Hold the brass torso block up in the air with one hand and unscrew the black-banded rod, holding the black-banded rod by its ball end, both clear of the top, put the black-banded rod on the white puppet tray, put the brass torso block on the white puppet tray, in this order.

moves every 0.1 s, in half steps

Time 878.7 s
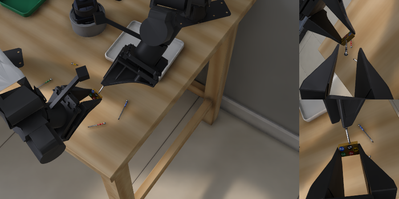C558 R463698380551569551569502428030 L465686384440562450499562578032

L506506508473528478500
L513516514446562451500
L515522513420594425500
L514522508400614406500
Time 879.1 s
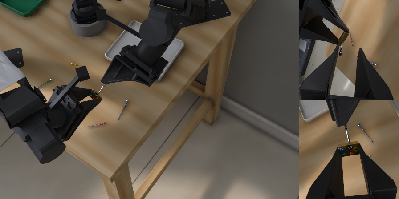C558 R463698380551569551569502428030 L466688385440563450525573563032

L516514496390626397500
L521512492383630393500
L524512488380632388500
L523508486379632386500
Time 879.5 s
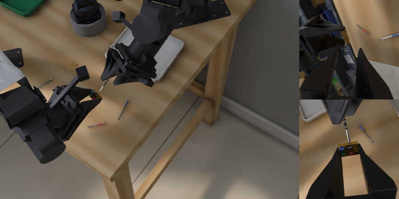C558 R463698380551569551569502428030 L467687383440563450574567496032

L520496483377630387500
L519484478374630388500
L519484478374628388500
L514480479372628390500
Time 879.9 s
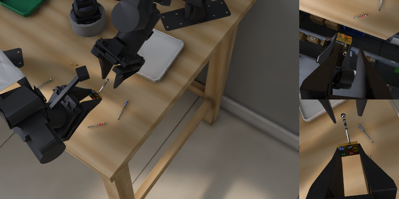C558 R463698380551569551569502428030 L467687382441564450571511430032

L508470479369628391500
L500460479366628394500
L496464484366628394500
L491468487367628393500
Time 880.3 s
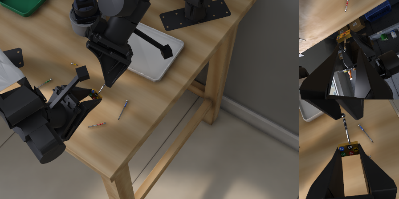C558 R463698380551569551569502428030 L466684382440562449515447417032

L488472492367628393500
L486474498369626397500
L494484505388608413500
L502494507413586435500
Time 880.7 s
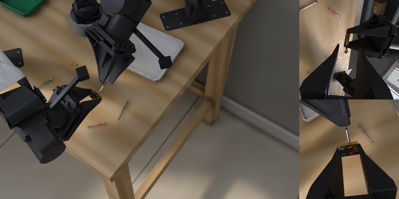C558 R463698380551569551569502428030 L466684383440563450451422460032

L503496503438560457500
L500490500
hold
L495482496
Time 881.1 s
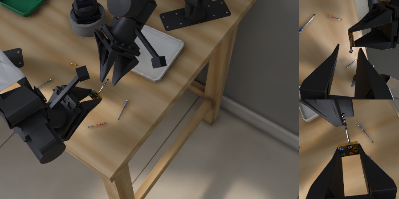C558 R463698380551569551569502428030 L466685383440563450435426484032

L496486499490508499488
L496494499496504499500
L496500499503502497474
hold
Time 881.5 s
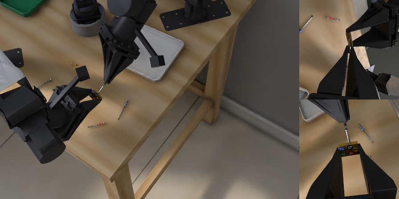C558 R463698380551569551569502428030 L466685383440563450434426486004

hold
L496498499503502497500
L496500499508496500500
L501510504532468518500
L508520509563436541500
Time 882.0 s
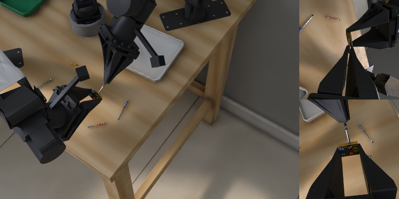C558 R463698380551569551569502428030 L466685383440563451436425482004

L511524512592406564500
L510524515612388580500
L507520519626376591500
L502518521632370597500
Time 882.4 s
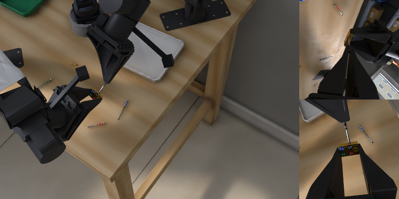C558 R463698380552569551569501428030 L466685383440563451481428433004

L496514522636368600500
L492510521636368600500
L489506518635370602500
L485502514635370602500
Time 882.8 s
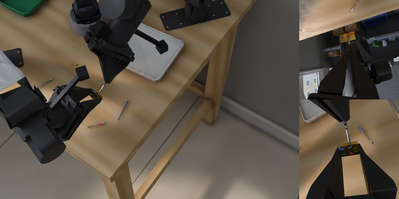C558 R463698380552569551569501428030 L466685383440562450548478415004

L483500510632372605500
L480500505629374606500
L479496502628374606500
L478492498627376608500
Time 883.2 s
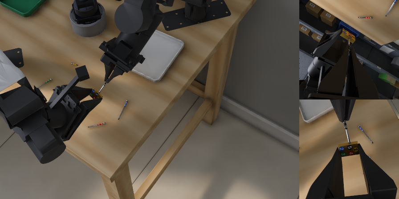C558 R463698380552569551569501428030 L466686382440562450580544460004

L479484494624376609500
L481476492620376612500
L484476491616378611500
L488478490610382607500
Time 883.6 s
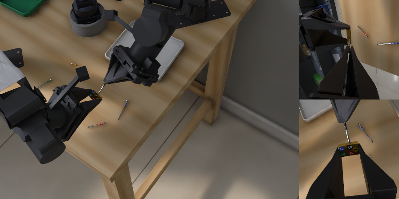C558 R463698379551570551569501428030 L466686382441563450555577533004

L492482493596394592500
L490488497580410577500
L489492501559434557500
L490496505539456538528
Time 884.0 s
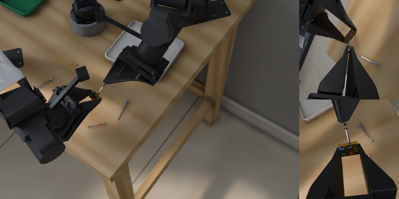C558 R463698379551570551569502428030 L466686383441563449509568573004

L490498505
hold
hold
L502494499496498501500
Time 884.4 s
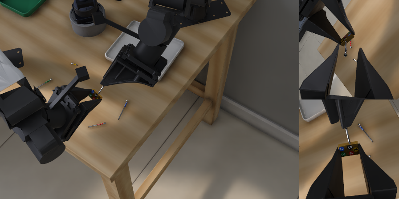C558 R463698380551569551569501428030 L465686384440563450500562579032

L508506507473530478500
L515518513447564451500
L517524513420594425500
L516522509402616409500
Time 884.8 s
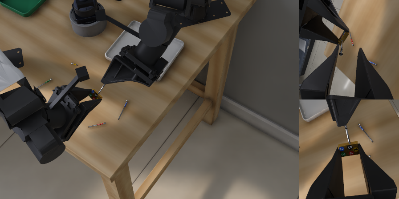C558 R463698380551569551569501428030 L466688385441564451527573563032

L515516498392628400500
L519514493385632394500
L523510486382632391500
L521506485379634388500
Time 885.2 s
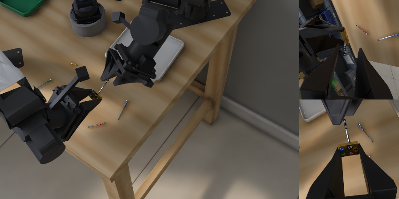C558 R463698380551569551569501428030 L466687383441564450575567497032

L520496483376632389500
L517486478374630390500
L514480475372628390500
L510472474369626393500
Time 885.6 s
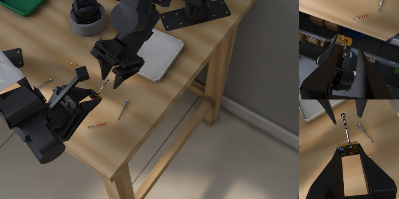C558 R463698380551569551569502428030 L467688382441564450571511430032

L503462474366628394500
L501454475366628396500
L497460482366628394500
L493470490367626393500
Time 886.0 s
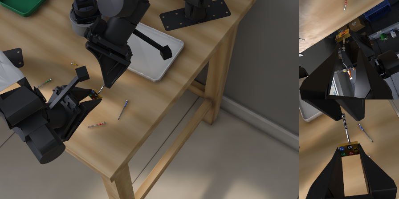C558 R463698380551569551569502428030 L466684381440562449516446417032

L488474497365628392500
L487474502370626396500
L494480505388608413500
L501486504411586434500
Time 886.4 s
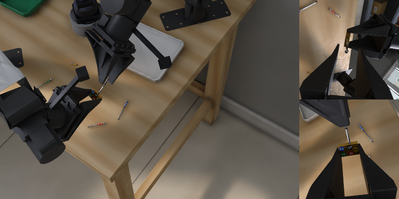C558 R463698380551569551569502428030 L465684383440563450451422461032

L501488504438560457500
L499490502
hold
hold
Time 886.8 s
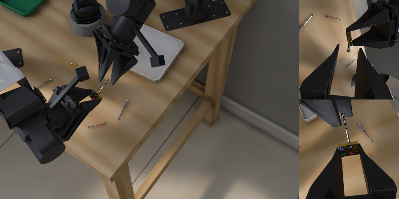C558 R463698380551569551569502428030 L466684383440563450435426485032

L498488499490508499468
L500490500
hold
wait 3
L501498504511488514500
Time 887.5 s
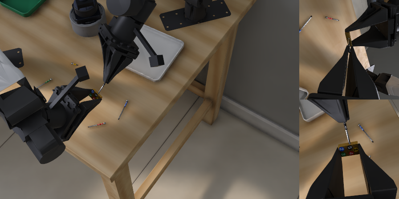C558 R463698380551569551569502428030 L466684383440563450434426487004

L506512514543456531500
L509520519576424553500
L511522518604398574500
L510522517621384585500
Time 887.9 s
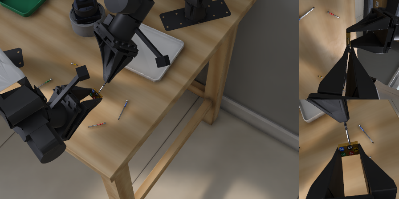C558 R463698380551569551570501428030 L466684384439562450451421462004

L503520518630376592500
L497516518634372597500
L492510519637370602500
L489506516638370605500
